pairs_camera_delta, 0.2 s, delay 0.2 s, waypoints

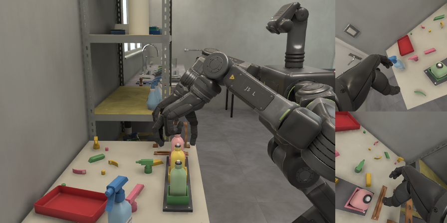R -4 48 1262, 2 95 31, -99 -2 12, 68, tips 15 7 124, 23 87 125, 6 92 125, -10 40 66, -22 39 59. L 25 79 751, 0 96 27, 100 1 -2, 68, tips 15 -5 124, 24 -88 125, 6 -89 125, -10 -40 66, -22 -39 59. Base. Camera 564, 0 -97 -26

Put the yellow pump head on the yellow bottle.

R: position x=-97 y=-12 z=+80 rotation rx=+10.2 ry=-9.1 rz=-2.2 grip=-21 thumb thumb_x=+0 thumb_y=+9 thumb_z=+0 index index_x=+0 index_y=-10 index_z=+0 middle middle_x=+0 middle_y=-13 middle_z=+0 ring ring_x=+0 ring_y=+0 ring_z=+0 little little_x=+0 little_y=+0 little_z=-1 | L: position x=-1 y=+0 z=+0 rotation rx=-0.2 ry=+0.3 rz=-0.1 grip=+1 thumb thumb_x=+0 thumb_y=+0 thumb_z=+0 index index_x=+0 index_y=+0 index_z=+0 middle middle_x=+0 middle_y=+0 middle_z=+0 ring ring_x=+0 ring_y=+0 ring_z=-1 little little_x=+0 little_y=+0 little_z=+0 | base forward=-1 left=+1 turn_left=+0.0
